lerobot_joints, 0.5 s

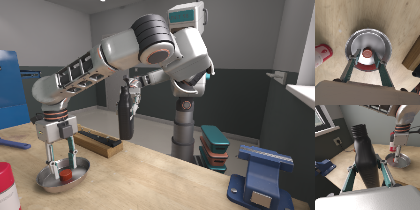R joints 72 -12 -89 90 -133 25 14, 334 405 214, -6 96 -26, 100 6 0, 53. L joints -53 117 27 88 -92 74 145, 514 573 53, 0 0 -100, -43 -90 0, 49. Torso joints 335. Camera 179 1028 395, 3 -97 -24, -100 -4 1
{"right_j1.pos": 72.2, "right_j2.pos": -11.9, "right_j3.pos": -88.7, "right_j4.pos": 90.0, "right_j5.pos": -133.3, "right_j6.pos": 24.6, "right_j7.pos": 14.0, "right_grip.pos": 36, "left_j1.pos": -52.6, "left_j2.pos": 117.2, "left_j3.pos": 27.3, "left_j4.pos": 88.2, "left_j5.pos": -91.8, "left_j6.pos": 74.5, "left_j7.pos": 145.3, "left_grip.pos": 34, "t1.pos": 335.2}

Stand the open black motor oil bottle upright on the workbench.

{"right_j1.pos": 72.2, "right_j2.pos": -11.8, "right_j3.pos": -88.6, "right_j4.pos": 90.2, "right_j5.pos": -133.5, "right_j6.pos": 24.7, "right_j7.pos": 14.1, "right_grip.pos": 30, "left_j1.pos": -27.4, "left_j2.pos": 115.4, "left_j3.pos": 21.2, "left_j4.pos": 99.6, "left_j5.pos": -96.9, "left_j6.pos": 93.8, "left_j7.pos": 142.5, "left_grip.pos": 45, "t1.pos": 334.7}
